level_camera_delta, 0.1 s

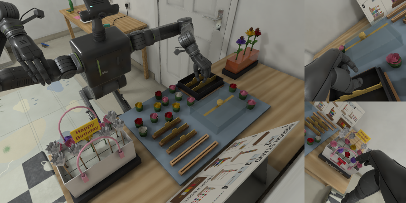R -417 368 584, 0 100 0, 68 0 -73, 96, tips 15 -12 123, 21 106 124, 4 106 125, -13 107 122, -28 104 102. L 224 613 825, 6 99 -10, -69 11 72, 7, tips 15 -31 125, 16 -63 125, 7 -44 74, -10 -40 66, -21 -39 59. Base. Camera 723, -4 67 74, 100 6 0

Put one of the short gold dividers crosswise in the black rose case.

R500501499500500500500t500500500i500500500r500500500 L462501451501501500499t500500500i500500500m500500500r500500500l500500499 B500500500
